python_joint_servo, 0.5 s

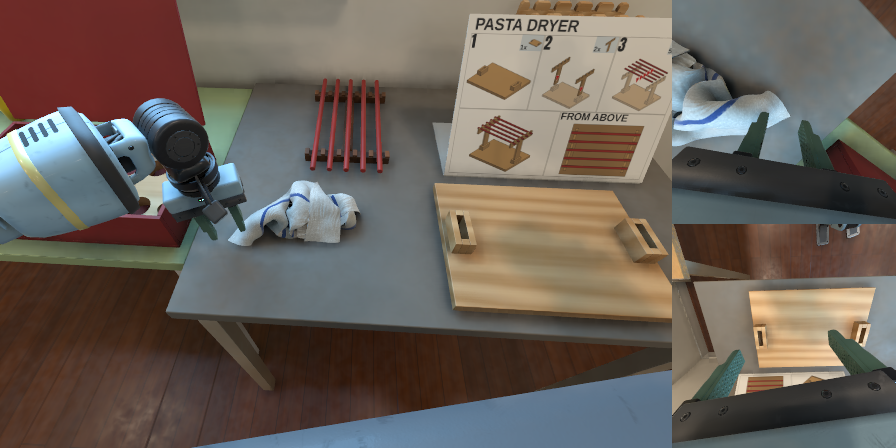R joints 42 101 2 112 106 -100 22, 371 -490 261, 0 0 -100, 0 100 0, 110. L joints 104 29 -84 85 79 -84 67, 562 138 35, 1 -7 -100, -20 98 -7, 40. Torso joints 387. Base. Head -8 53. Camera 195 -10 502, 60 -8 -80, -14 -99 0
right.servo_j([0.725, 1.762, 0.037, 1.956, 1.849, -1.747, 0.389])
right.gripper.move(0.110)
left.servo_j([1.807, 0.509, -1.469, 1.487, 1.379, -1.468, 1.173])
left.gripper.move(0.040)
torso.move(0.387)
base.move(0.000, 0.000, 0.000)
head.move(-0.138, 0.924)

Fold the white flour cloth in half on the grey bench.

left.servo_j([1.783, 0.501, -1.476, 1.471, 1.359, -1.444, 1.166])
head.move(-0.139, 0.923)
